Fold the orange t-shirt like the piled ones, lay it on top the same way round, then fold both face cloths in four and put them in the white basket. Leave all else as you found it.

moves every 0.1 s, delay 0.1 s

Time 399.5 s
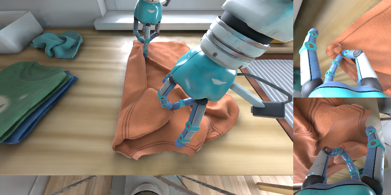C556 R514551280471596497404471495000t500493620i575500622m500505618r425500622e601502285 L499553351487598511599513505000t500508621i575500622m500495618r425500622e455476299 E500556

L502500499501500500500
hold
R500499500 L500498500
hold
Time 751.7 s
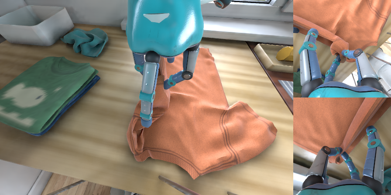C556 R512551336500600500405500532000t500492621i576500621m500505618r418500620e573493297 L505535283510599497593490465000t500508620i575500622m500496618r425500622e433469304 E500556

R494496501 L480496504e484493500
R493496500 L479498504500500502500e482493500
R493496500e494495502 L479499504500500502500
R493496501 L479499504
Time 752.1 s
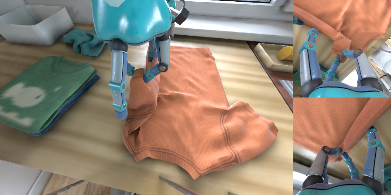C556 R509549337500600500405500532000t500492621i576500621m500505618r418500620e571491298 L497534285507600498593492464000t500508620i575500622m500496618r425500622e425466304 E500556

R493496501 L481500504500500501500
R494497500 L484500503500500502500
R496497501 L488500502
R497498501 L491499501
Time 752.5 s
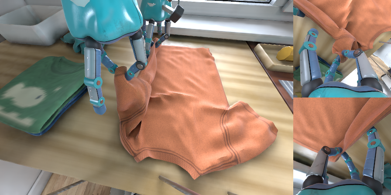C556 R507548337500600500405500532000t500492621i576500621m500505618r418500620e568490298 L489535287506600498593494464000t500508620i575500622m500496618r425500622e418465304 E500556

R498498500 L495499500
hold
hold
hold
hold
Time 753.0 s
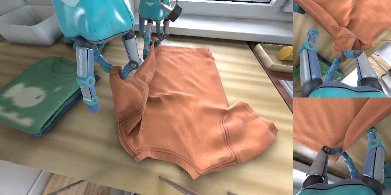C556 R506548338500600500405500532000t500492621i576500621m500505618r418500619e567490298 L487535288505600498593494464000t500508620i575500622m500496618r425500622e415465303 E500556

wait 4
R501499499 L503499499
R502499498 L506499498
R503499498 L510499497501500499500
R505499498 L513499497
R505500498 L515499497500500499500
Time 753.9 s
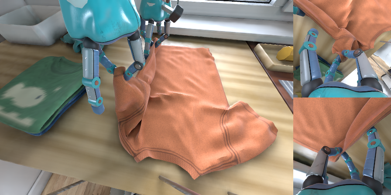C556 R507548337500600500405500533000t500492621i576500621m500505618r418500619e568490298 L489535287506600499593494464000t500508620i575500622m500496618r425500622e418465304 E500556

R506501497 L517500496500500499500
R506501497 L517500496
R506500497 L517501496501500498500
R505500498 L516502496
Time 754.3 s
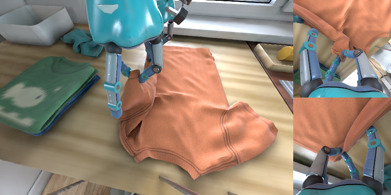C556 R509549337500600500405500532000t500492621i576500621m500505618r418500619e570491298 L496535286507600499593493464000t500508620i575500622m500496618r425500622e424467304 E500556

R505501498 L516503497500500498500
R505501498 L516504497
R504501499 L516506496500500498500
R504501499 L516508496500500498500
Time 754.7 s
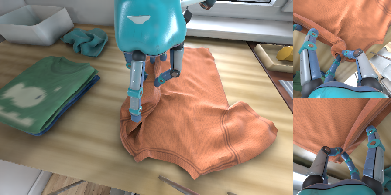C556 R511550336500600500405500532000t500492621i576500621m500505618r417500619e573491298 L504537285510600499593491464000t500508620i575500622m500496618r425500622e430469304 E500556

R504502499 L515509497500500498500
R505502498 L515509497500500498500
R505502498 L514510497500500498500
R504502498 L513510497
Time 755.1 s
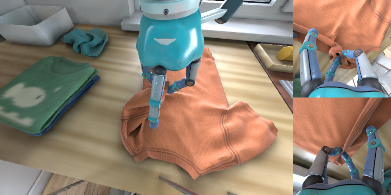C556 R513551336500600500405500533000t500492621i576500621m500505618r417500619e574492297 L510541284512599498593488464000t500508620i575500622m500496618r425500622e436473304 E500556

R504502498 L512510496499500499500
R504502499 L512511497
R504502499 L511512497500500499500
R504502499 L509511497
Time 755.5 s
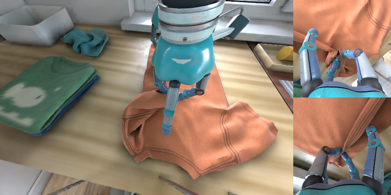C556 R515553336500600500405500532000t500492621i576500621m500505618r417500619e576493297 L516547283514599497593486465000t500508620i575500622m500496618r425500622e441477302 E500556

R504502498 L508510498501500499500
R503501498 L506508498500500499500
R502501499 L504505498500500499500
L502502499
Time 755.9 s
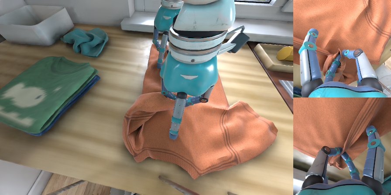C556 R517554335500600500405500533000t500492621i576500621m500505618r417500619e577494296 L520551282515599497592485465000t500508620i575500622m500496618r425500622e444481301 E500556

hold
hold
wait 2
R502498499t500511493i501500500m500486492r496500498 L501499499t500489493i502500499m500513491r498500499
R505499498t500504497i509500495m500496498r493500495 L502499498t500497498i510500495m500503498r491500495
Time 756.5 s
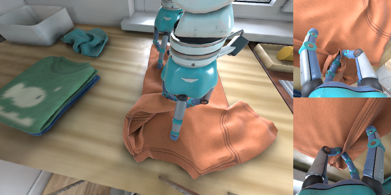C556 R517555335500600500405500533000t500492621i576500621m500505618r417500619e578494296 L520552282515599498592485465000t500508620i575500622m500496618r425500622e444481301 E500556

R506500498t500495501i516500491m500507503r489500492 L503499498t500505501i513500493m500492503r486500492
R506499498t500491502i515500490m500512504r492500494 L503498498t500509503i516500490m500487505r484500490
R506499499t500489503i511500492m500516505r494500495 L502498497t500512503i513500491m500483505r487500491
R506499498t500493502m500510503r495500496 L502499497t500507502m500490503
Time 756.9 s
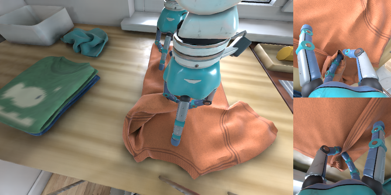C556 R519555335500600500405500532009t500487622i590500614m500510620r408500613e580494296 L521552281515599498592485465008t500512621i588500615m500491621r412500615e445481301 E500556

R505500498t500496500i505500496m500506501 L503499498t500505501m500493501
R505500498t500497500i503500497m500503500 L503499498t500503500r498500498
R506499498i503500497 L502499498r499500499
R506499498i502500498 L502499498
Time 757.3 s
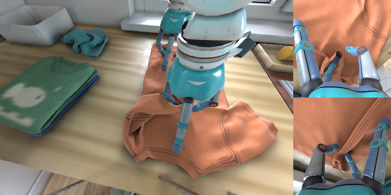C556 R521555334500600500405500532027t500480623i594500610m500520623r405500610e582495295 L522552280515599498592485465028t500521624i596500609m500480623r404500609e447482300 E500556

R505499498m500501500 L503498497
R505500499 L503498497
R504499499
hold
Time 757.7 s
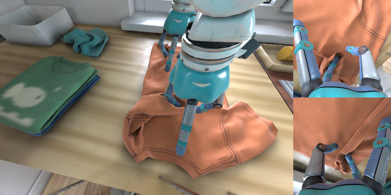C556 R524556334500600500405500532030t500478623i596500609m500522623r405500609e584495295 L523552280515599498592485465030t500522623i596500609m500479623r404500609e448482300 E500556

hold
hold
R500493499 L500492500
R500487500 L500484500
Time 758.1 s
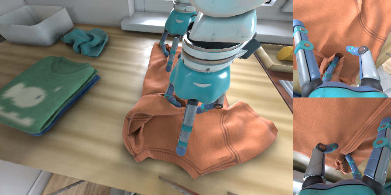C556 R524555334500600500405500533030t500478623i596500609m500522623r405500609e585495295 L523552279515599498592485465030t500522623i596500609m500479623r404500609e448482300 E500556

R500480500 L500477500
R501476499 L500473501
R504473498 L498472502500500501500
R508472497 L495472503500500502500
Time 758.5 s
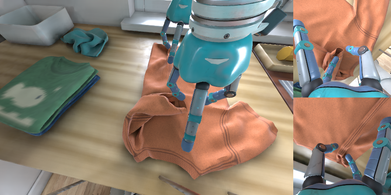C556 R525547334500600500405500532030t500478623i596500609m500522623r405500609e586492296 L523542280515599498592485465030t500522623i596500609m500479623r404500609e447477301 E500556

R516472493 L486473506500500503500
R526473488 L476476509500500503500
R532475485 L469479510500500503500
R534478483e536487489 L465483510500500503500
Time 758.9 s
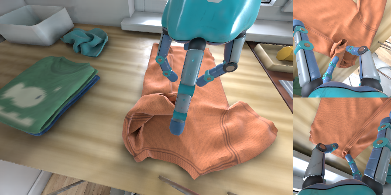C556 R533535330500600500405500532030t500478623i596500609m500522623r405500609e594487295 L516532283512599498593488465030t500522623i596500609m500479623r404500609e442469303 E500556

R532482483500499500500 L465487510501499503500
R529485483 L467491509501498503500
R527487482500500501500 L467493509500498503500
R526488481 L466494509500497502500
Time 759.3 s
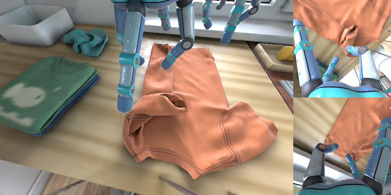C556 R547528323500600501405499532030t500478623i596500609m500522623r405500609e609482289 L501527288508600499594493466030t500522623i596500609m500479623r404500609e428464305 E500556

R525489480500500501500 L464495509500497502500
R524491479500500501500t500499500m500501500 L464496509500497502500
R521493480500500501500 L467497508500497502500e469492493
R518495482 L471497506500498502500
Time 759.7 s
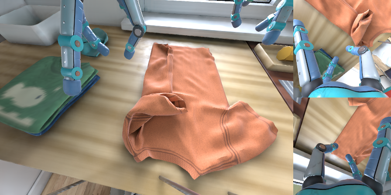C556 R557525314498600501405497532031t500478623i596500609m500522623r405500609e621479281 L485525293505600499595495470030t500522623i596500609m500479623r404500609e413462303 E500556

R514496485500500501500 L477498505500498501500
R510498489 L484499504500498501500
R505499494 L491499501
R502499498
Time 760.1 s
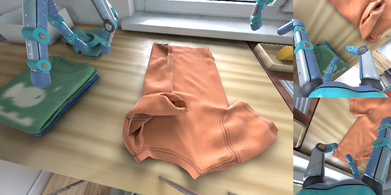C556 R563524309497600502405496532032t500477623i596500609m500523623r405500609e628477275 L476525295504600500596497473030t500522623i596500609m500479623r404500609e404459300 E500556

hold
hold
B500500499
B501500490
B503500473
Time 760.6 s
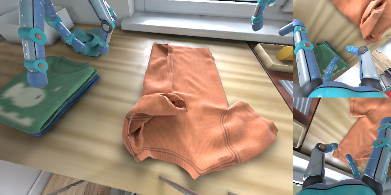C556 R563524309497600501405496532032t500477623i596500609m500523623r405500609e628477274 L476525295503600500596497473030t500522623i596500609m500479623r404500609e403459300 E500556

L501498500 B504499455
R501499498 B505498445
R501499499 L501499500 B505496445
B505494452
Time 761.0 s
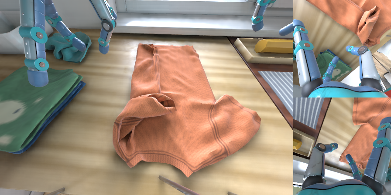C556 R563524309497600501405496532032t500477623i596500609m500523623r405500609e627477277 L476525295503600500596497473030t500522623i596500609m500479623r404500609e401459298 E500556

B504492468
B502490488
R498498500 L498499499
L499498498
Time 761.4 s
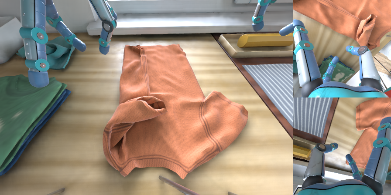C556 R563524309497600501405496532032t500477623i596500609m500523623r405500609e628477274 L476525295503600499596497473030t500522623i596500609m500479623r404500609e403459300 E500556

R500499499
hold
hold
hold
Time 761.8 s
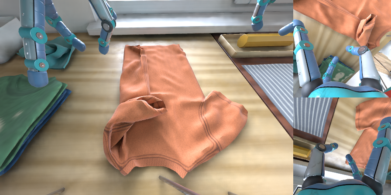C556 R563524309497600501405496532032t500477623i596500609m500523623r405500609e628477274 L476525295503600499596497473030t500522623i596500609m500479623r404500609e403459300 E500556

R497499497500498500500 L499499500 B500500500
R494499495500495500500 L499499501
R491498493500492500500 L498498501
R488499491500489500500 L497498502
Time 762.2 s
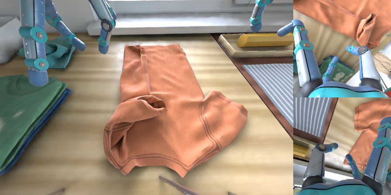C556 R561524308497600501404496527032t500477623i596500609m500523623r405500609e628477275 L476525295503600500596497473030t500522623i596500609m500479623r404500609e403459300 E500556

R485500490500487499500 L497498503
R483500489501486499500t500499500m500501500 L497498503
R482500488501485500500 L496498504
R482500488500485500500 L496498504
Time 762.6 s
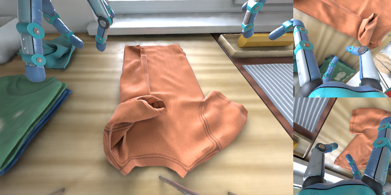C556 R554524303497600501400497507033t500477623i596500609m500523623r405500609e624479278 L474525297503600499596497473030t500522623i596500609m500479623r404500609e402459299 E500556

R482500488500484500500 L497498504
R482501488500484500500m500501500 L496498504
R482501489500485499500 L496498504
R481502489500485499500t500499500 L496498504
